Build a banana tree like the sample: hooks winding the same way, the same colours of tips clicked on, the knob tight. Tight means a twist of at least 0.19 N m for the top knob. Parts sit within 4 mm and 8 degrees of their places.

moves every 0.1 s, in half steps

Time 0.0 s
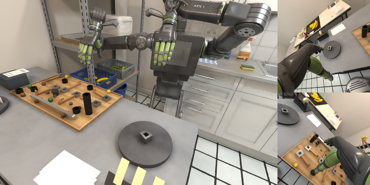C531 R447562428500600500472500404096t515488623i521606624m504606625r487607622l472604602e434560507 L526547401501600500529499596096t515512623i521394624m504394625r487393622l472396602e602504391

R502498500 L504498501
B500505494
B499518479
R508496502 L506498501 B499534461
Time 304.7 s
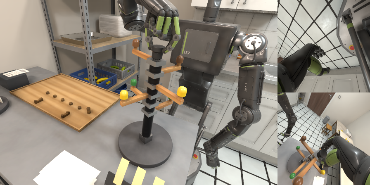C531 R516522348501600499582498443030t515524624i524568625m506570625r490540560l479539554e494510424 L642718404557549565499421561050t515486625i521421626m504420625r488420622l472418609e634600379

R500500502500572500500t501516496r500501497l500500498e447510548
R499500504500590500500i499493498m500492498l500501498
R499498504498596498500t503517496i499493498r500501498
R502498502498598498500t504518495i499492498m500491497r500501498l500501499
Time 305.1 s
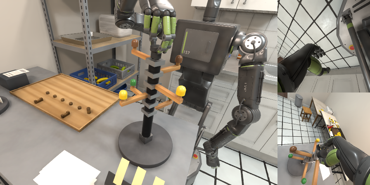C531 R515522348501600498529498404030t514524624i524567625m506570625r490541557l478540552e485510434 L642718405557550565499421561050t515486625i521421626m504420625r488420622l472418609e634600379

R502498502500596498500t504519495l500501499
R504498501500596498500r500501499e516454503
R504498503500596500500r500502499l500501499
R502498502500598500500
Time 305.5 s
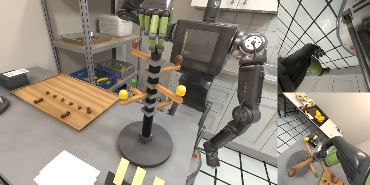C531 R515523348499600498459498409029t514524624i524568625m507570625r490543556l478541551e487501435 L642718404557549565499421561050t515486625i521421626m504420625r488420622l472418609e634600379

R502498502500594500500t502515497i499493499m499493498
R502496502500562500500t501506499i500497499m500497499r500499500
R502496502500520500500t500499500i500501500m500501500
R499498504500468498500t500497500i500503500m500503500e480506516
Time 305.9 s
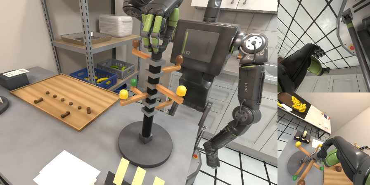C531 R515522348498600499429498429031t514523624i524568625m506571625r490542556l478542551e495497430 L643718404557549565499421561050t515486625i521421626m504420625r488420622l472418609e634600379

R499498506500426498500t500495500i500505500m500505500
R496498507500406500500t500495500i500507500m500505500r500499504l500500503
R499498504498402500500i500505500r500499503l500499503
R500498502498404500500m500501500r500499507l501498506
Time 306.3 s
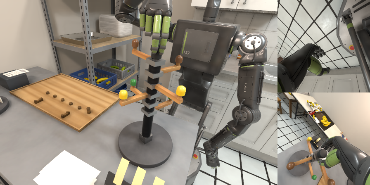C531 R515522348500600498494498400043t514518624i524576625m506577625r490541559l478541553e485504435 L642718404557550565499421561050t515486625i521421626m504420625r488420622l472418609e634600379

R500500500500404500500t501500500m500499500l501499504
R500500502500404500500r500500503l500500503
R502500502500404500500t501505500i500495500m500495500r500500504l500499503
R502500502498404500500t500505500m500495500
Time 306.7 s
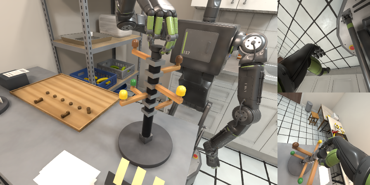C531 R515522348502600499561498421038t515520624i524573625m506574625r490540565l478539558e486512431 L642718404557549565499421561050t515486625i521421626m504420625r488420622l472418609e634600379

R502500502498408500500t500505500i500495500m500495500
R501498504498438502500t500499500i500495500m500495500
R502496502500474502500i500495500m500495500
Ri500495500m500500499
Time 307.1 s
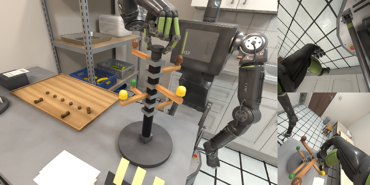C531 R516522348502600500586498448034t516519625i524567625m506568626r490540566l478539559e495510423 L642718404557549565499421561050t515486625i521421626m504420625r488420622l472418609e634600379

R499498504500502500500i500495500m500502500
R499498504500530502500i500494500e472504525
R499498504500566502500t500504499i499499499m500498500r500500499
R499498506498586500500t501510499i499498499m500495499r500500498l501501499
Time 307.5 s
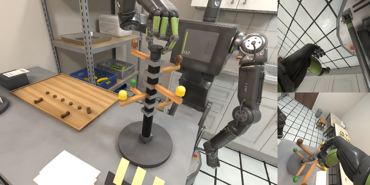C531 R516522348501600499565499424031t515520624i524564625m506569625r490540566l478539559e490511428 L642718404557549565499421561050t515486625i521421626m504420625r488420622l472418609e634600379

R499498506498594498500t501514497i499497498m500494498r500500497l501501497
R499498504500596498500t501513498i499495499m500493498r500500497e478472536
R502498500500596500500t501513497i499494498m499492497r500500497l500500497
R504496501500596500500t501510498i499496499m499493498r499500497
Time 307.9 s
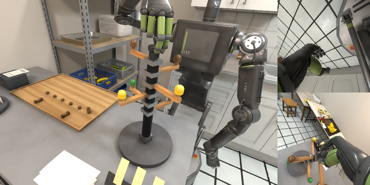C531 R515523348500600498499498400027t515523624i523562625m506569625r491540562l479540556e484506436 L642718404557549565499421561050t515486625i521421626m504420625r488420622l472418609e634600379

R502496502500598498500r499500497l500500498
R502496502498598498500m500493498r500500497l501501498e541452480
R502498502498598500500t501512498i500495499m500491498l500500498
R502496502500572500500t501506499i500497499m500496499r500500499l500500499
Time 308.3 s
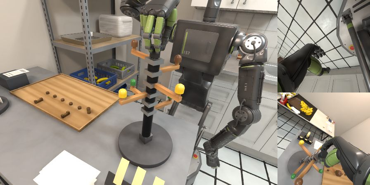C531 R515523348499600498434498425027t515523624i524562625m506569625r490540559l479540553e492497432 L642718404557550565499421561050t515486625i521421626m504420625r488420622l472418609e634600379

R502494502500532500500t500499500i500501500m500501500r500500502l500499501
R499496504500482500500t500498500i500503500m500503500r500500502
R499498506500436500500t500496500i500505500m500504500
R496500507500412500500t500494500i500511500m500506499r500500502l500500502
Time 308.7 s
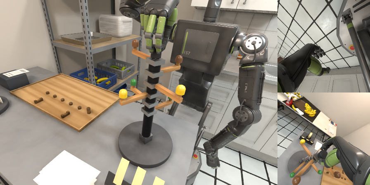C531 R516522348499600499446498416033t515521624i524565625m506572626r490540561l479539555e491498433 L643718404557550565499421561050t515486625i521421626m504420625r488420622l472418609e634600379

R497498505500404500500i500512500m500504499e455542530
R500498502500402500500t500499500i500510500m500502500r500500502
R502498500500402500500i500503500r500500502l500500502
R500500502500404500500r500500502
